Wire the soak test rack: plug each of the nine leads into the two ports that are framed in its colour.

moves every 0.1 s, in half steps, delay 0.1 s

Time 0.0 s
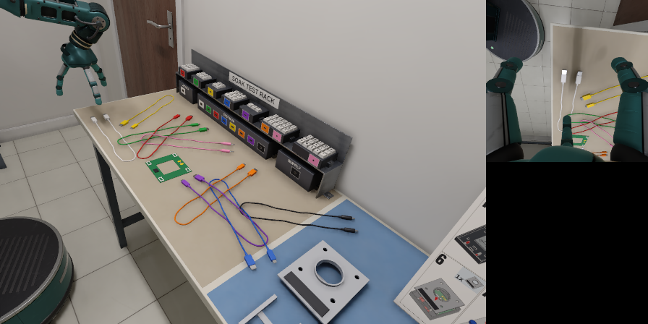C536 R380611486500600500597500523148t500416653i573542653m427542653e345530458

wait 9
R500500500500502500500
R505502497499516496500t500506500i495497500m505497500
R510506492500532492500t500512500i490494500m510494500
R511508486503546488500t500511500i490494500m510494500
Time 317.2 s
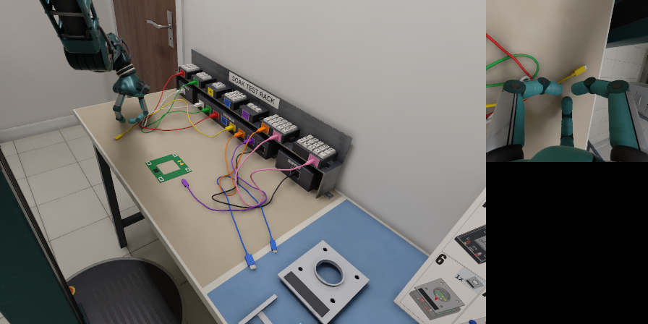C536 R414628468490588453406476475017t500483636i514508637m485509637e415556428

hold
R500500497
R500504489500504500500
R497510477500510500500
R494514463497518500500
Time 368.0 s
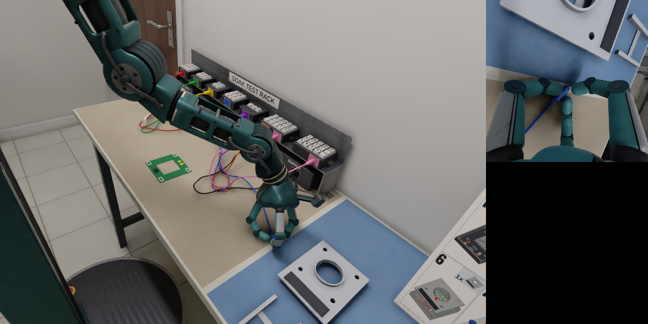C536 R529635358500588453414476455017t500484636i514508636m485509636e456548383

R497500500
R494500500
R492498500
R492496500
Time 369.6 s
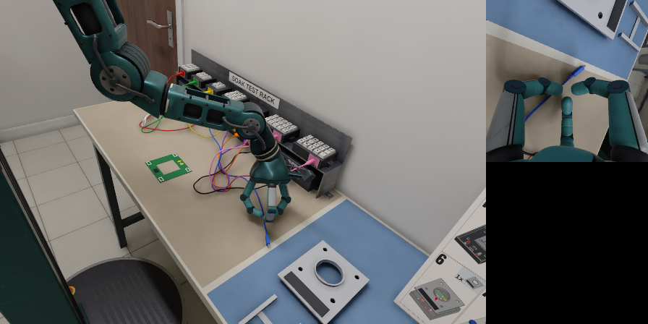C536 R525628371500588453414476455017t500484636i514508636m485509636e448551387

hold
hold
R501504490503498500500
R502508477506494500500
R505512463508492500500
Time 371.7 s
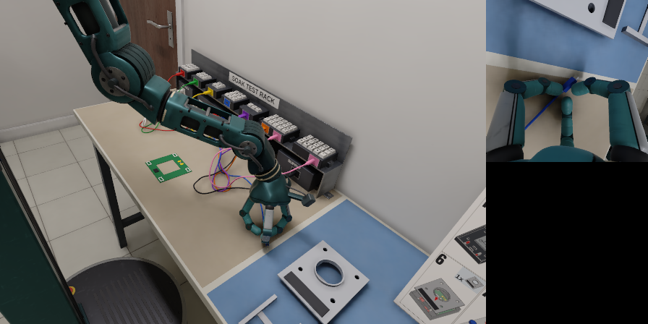C536 R524635362497591460409481464017t500484636i514508636m485509636e450551384

R489506500500514500500
R490506499499508501500i501500502
hold
Rt500500501
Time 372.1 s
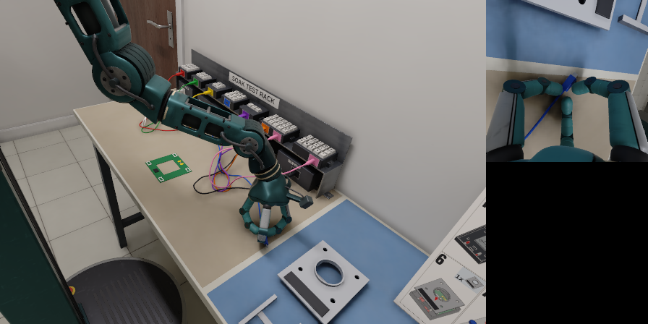C536 R523635362494591460406481471018t500483636i515509638m485509636e450551384

R494506500501500501500
Ri499500500
hold
Rt500500502i499499499
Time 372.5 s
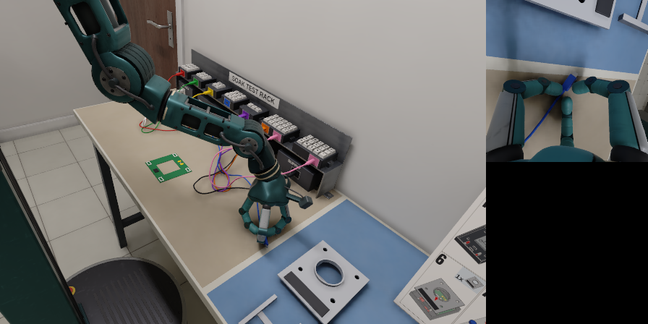C536 R523635362494592461406481471018t500483636i516509638m485509636e450551384

hold
R496502499i498499498
R496498499
R499498499499494501500
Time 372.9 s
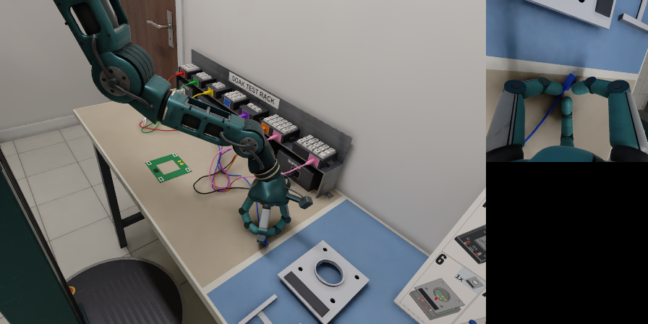C536 R523635362493592461406481471018t500483637i515508637m485509636e450551384

R503498500497484500500
R503498500494478500500t500500499
R506498500494474500500
R507498501494472500500
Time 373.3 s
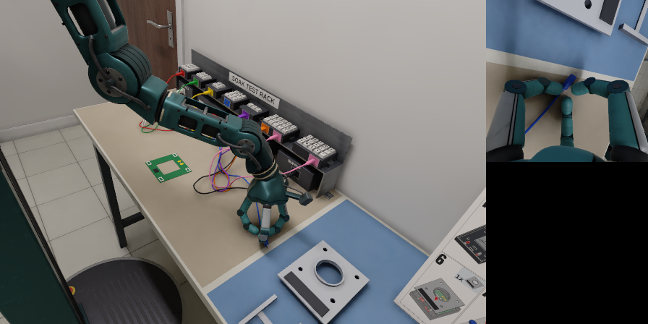C536 R523634362498590457411479460017t500483637i514508636m485509636e449551384

R506498500494474500500
R504500498494478500500
R504500498497482500500
R503500500500488500500
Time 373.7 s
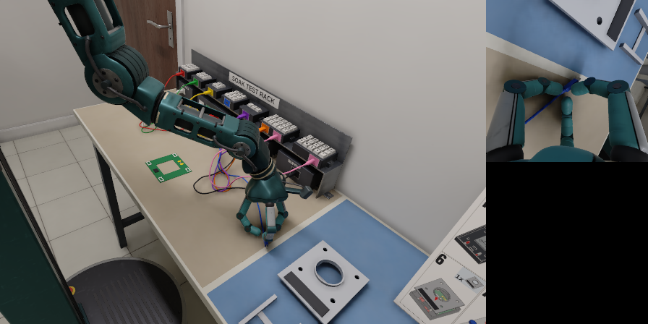C536 R525634362506589454419477445017t500483637i514508636m485509636e447552384

hold
hold
R501502499503510500500
R504504498507518501500
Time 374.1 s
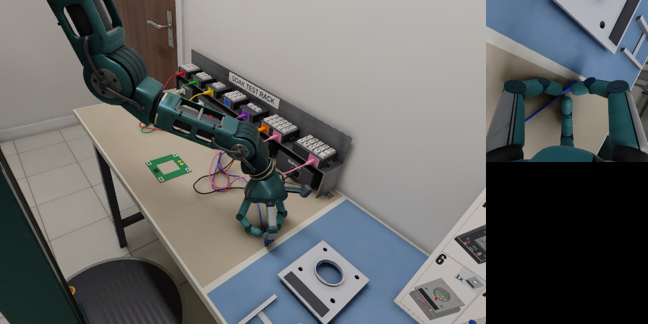C536 R525634362507589455421478443017t500483637i514508636m485509636e447552384

R504504498504514501500
R501506499
Ri501500501
hold
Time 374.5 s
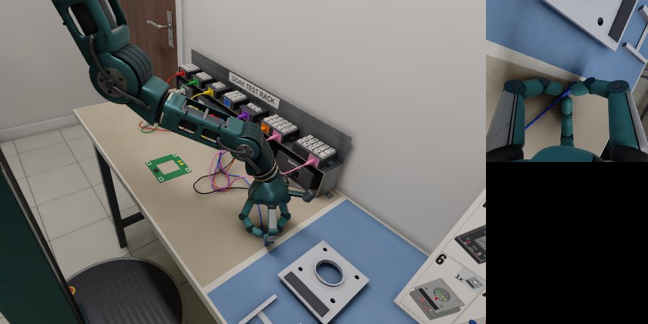C536 R526635361504590456417479449017t500483637i514508635m485509636e449551384

R501504501500498500500
R501504501500494500500
R504502501501490501500i501501502
R506502500501488501500
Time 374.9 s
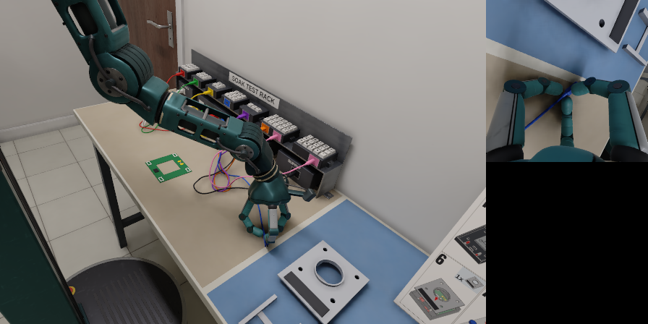C536 R526635361505590456418479447017t500483637i514508636m485509636e450551384

R508504500500486500500
R507504501500486500500
R506504500500486500500
R506504500500488500500
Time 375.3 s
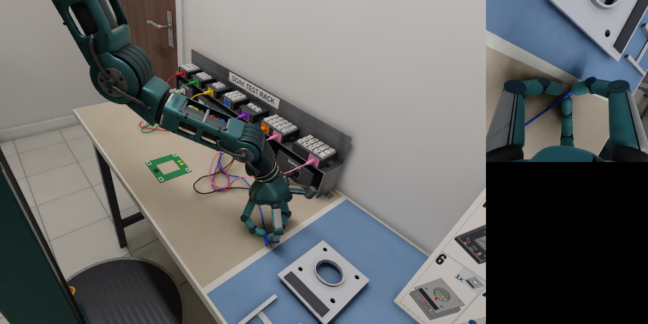C536 R528635362509590457424479439018t500483637i515509637m485509636e450551383

R504504498500492500500m501499501
hold
R501502499
hold
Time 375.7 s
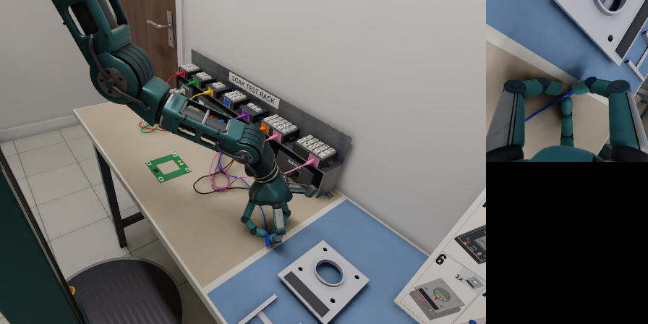C536 R528635362511590458427478435018t500483637i515509637m485509636e450551383

Ri499500500
hold
Ri499499499
hold
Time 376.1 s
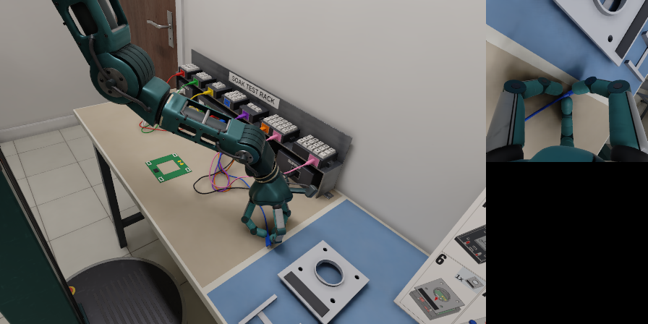C536 R529635362511590458427479435018t500483637i515509638m485508636e450551383

hold
Ri499499499
hold
R503500500
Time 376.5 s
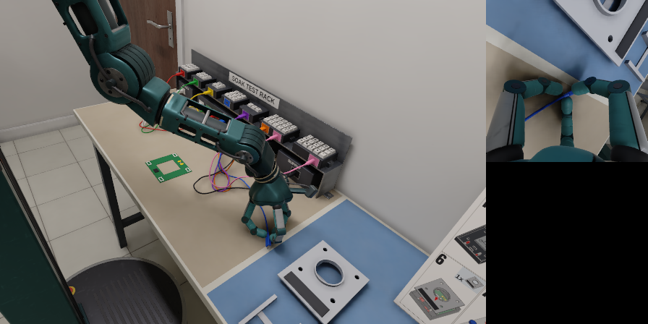C536 R529635362511590458427479435017t500483637i515509636m485508637e450551383

R504496501i499499500
R504494501497502500500
R503492503496504499500
R499492501494508497500i501500500
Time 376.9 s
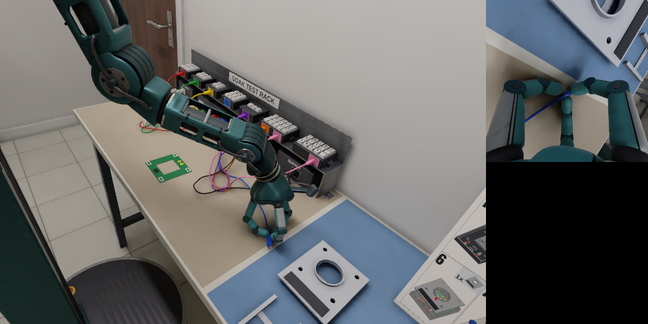C536 R529634362511589456426478436016t500483637i514508636m486508637e451550383

R493496502493512499500
hold
hold
hold
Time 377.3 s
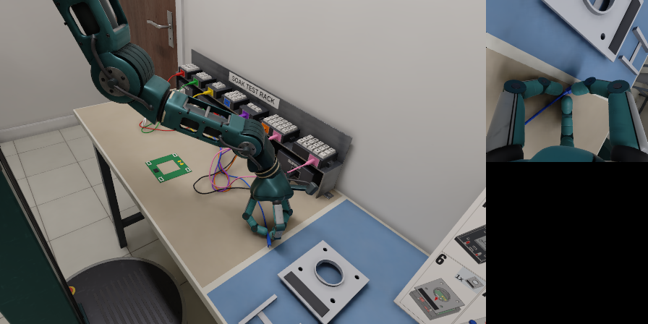C536 R528633362509588453422476442017t500483637i514508636m486508637e450551384

R496504499510512501500
R491506497518522501500
R494506497513518501500
R499508499
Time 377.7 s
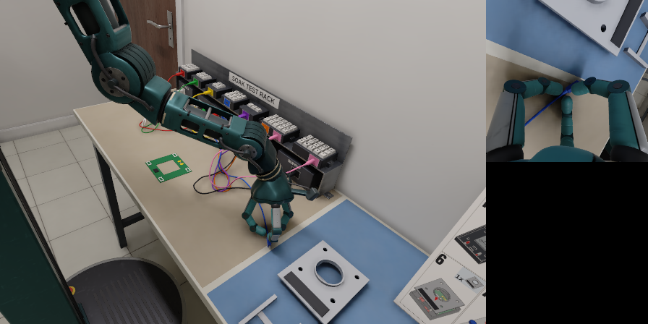C536 R527634362504591459417480448017t500483637i514508636m486508637e451550383

R501506501
R500506500
R500506500i500500501
hold
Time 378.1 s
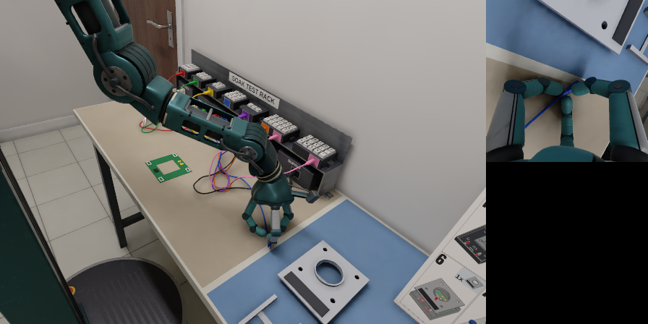C536 R527635362503591459416480449017t500483637i515508635m486508637e452550383

R497504500501502501500i500500502
R496504502501504501500
R493504502500506500500i500500503
R490506502500510500500
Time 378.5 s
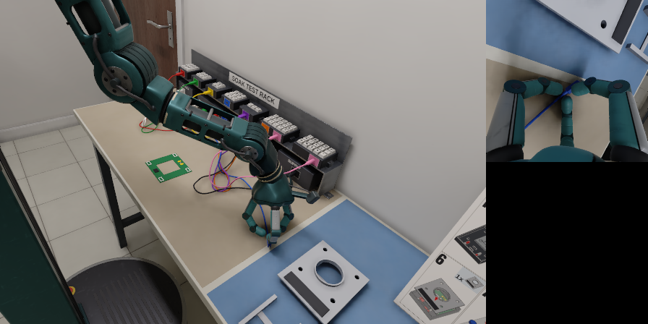C536 R527635362502592460415480451017t500483637i515508635m486508637e452550383

R489506500500510500500
R486506500501510501500
R486506500501512501500
R489508500501512501500
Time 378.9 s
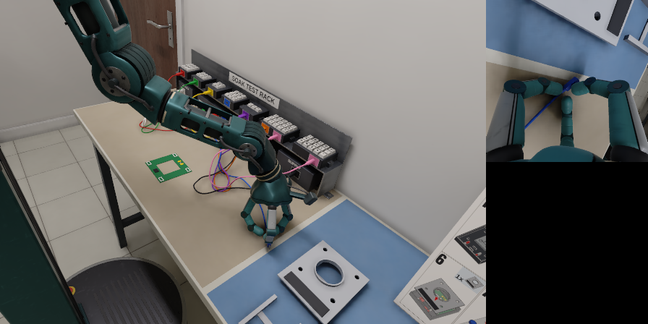C536 R525635362500592460412481457017t500483637i514508636m486508637e451550383

R489508500501510501500
R489508500501508501500
hold
R497506500499502501500i501500502
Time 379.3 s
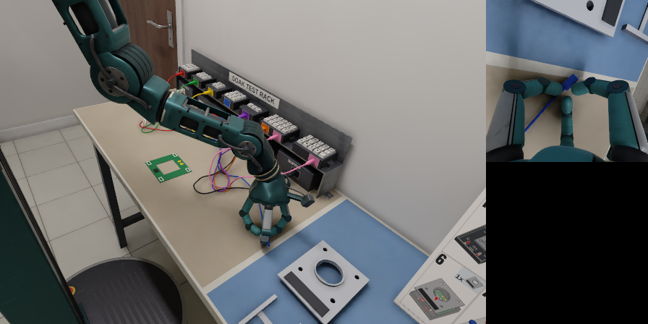C536 R524635362497592461409481463017t500483636i514508637m486508637e450551384

R497506500
Ri500500499
Rm499501500
hold
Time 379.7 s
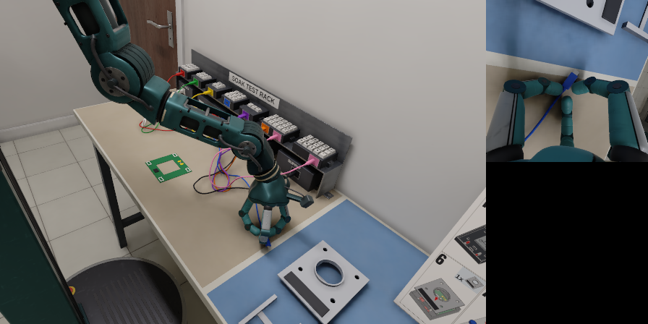C536 R523635362496592460409481464016t500483636i515509638m486508636e450551384

hold
R500500500496500502500
R500496500490500502500m499501501
R504494501489498500500
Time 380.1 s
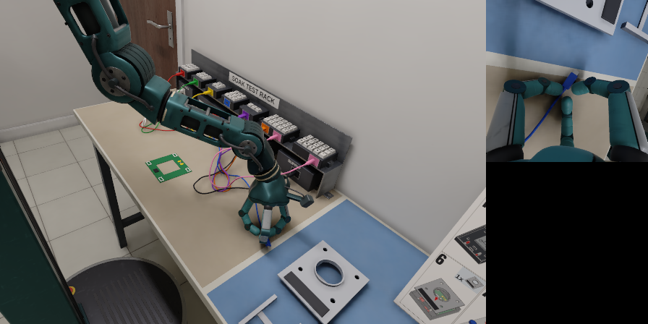C536 R523635362496591458409479464017t500483636i515508637m486508636e450551384

R509492503489496500500
hold
hold
hold
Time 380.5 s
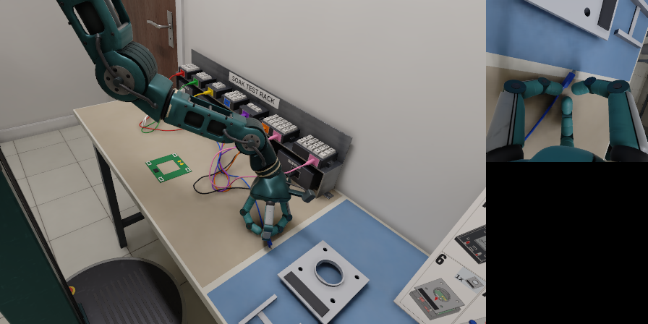C536 R525634362496588452410477464017t500483637i515508637m485509637e451550385

hold
hold
hold
hold
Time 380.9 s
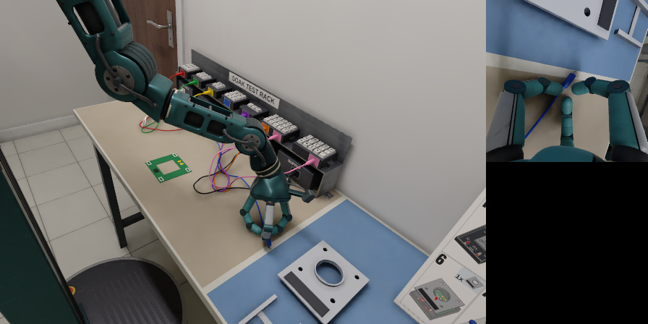C536 R525634362496588453410477464017t500483637i515508637m485509637e451550385

hold
hold
hold
R501498499503490500500
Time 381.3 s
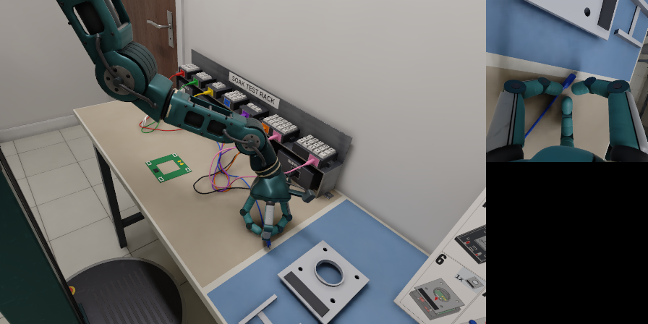C536 R525634362496588453410477464017t500483637i515508637m485509637e451550385

R504498496507478501500
R506498494510472501500
R507498496513468501500
R513500498510464501500
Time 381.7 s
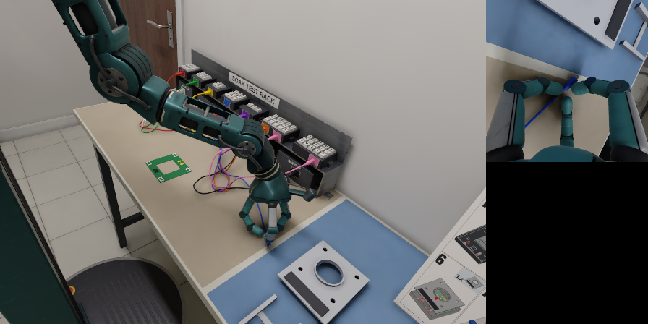C536 R526634361503590457417479449017t500483637i515508637m485509637e449551384

R516500501507464501500
R516502501507464501500
R516504501507464501500
R513504501506468503500
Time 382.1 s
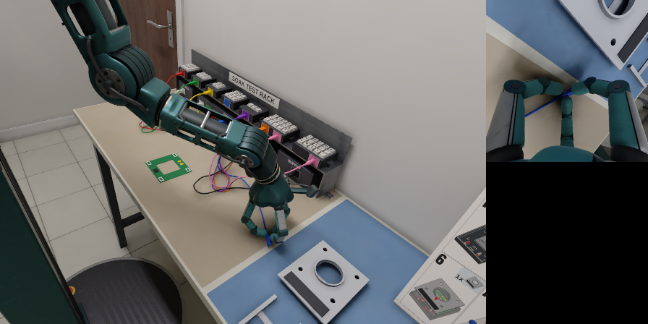C536 R529634362513593465434482427017t500483637i515508637m485509637e450550381

R510504501504474501500m501500500
R506506500503484500500
R503506500500494500500
R500506500
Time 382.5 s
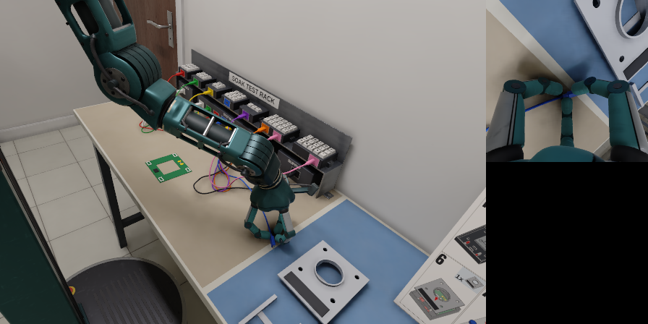C536 R531635362517594470447483417017t500483637i515508637m485508637e454549379

R497502500500504500500
R494500500500510500500
R493498499500514500500
R493496499500514500500
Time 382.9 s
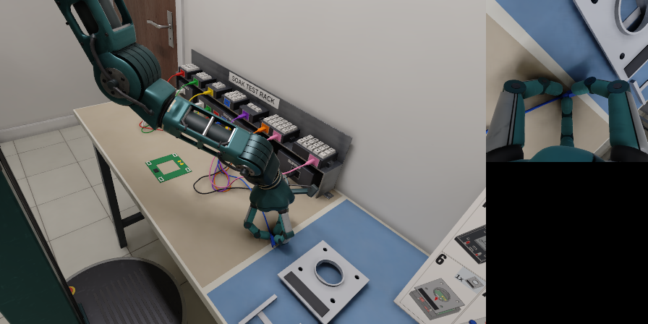C536 R530635362516594469443483420017t500483637i515508637m486508636e454549379

R490496499500514500500
R490498499500516500500
R490498499500516500500
R490500499500518500500
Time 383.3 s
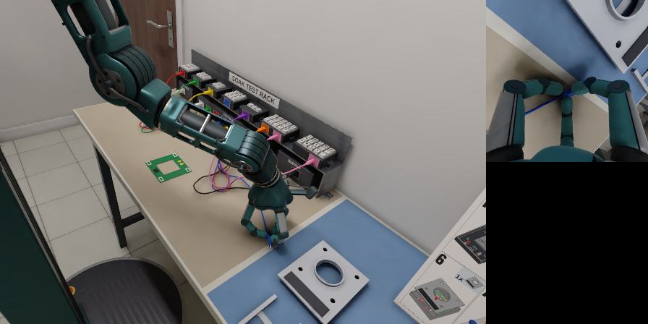C536 R528635362512594468434483427017t500483637i515508637m486508637e451550380

R489502497500520500500
R489504497500518500500
R490504499500514500500
R493504499500512500500
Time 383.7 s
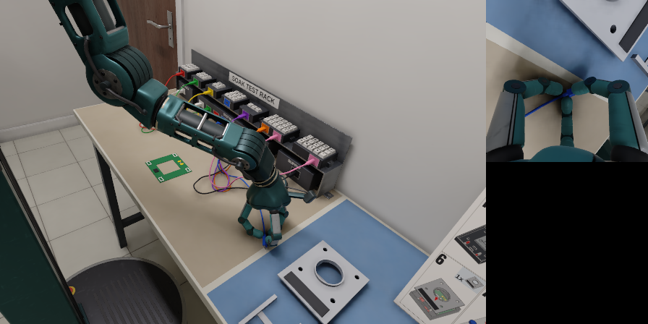C536 R526635361508594467425484436017t500483637i515509637m486508637e449551381

R494506500500510500500
Ri499500500
hold
hold
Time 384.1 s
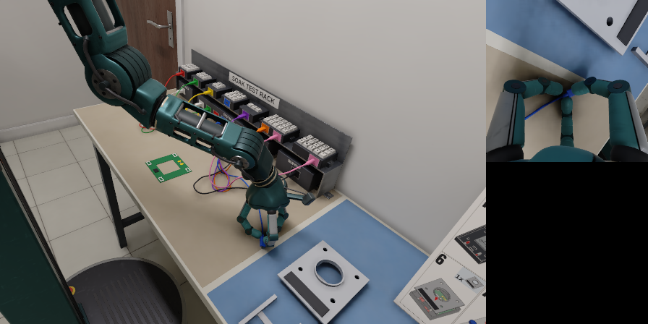C536 R525635361506594466421484440017t500483637i515509636m486508636e449551381

R497502500
R497500500499502501500
R497498500497506500500m499500500
R499500499497512500500
R499500499496518499500
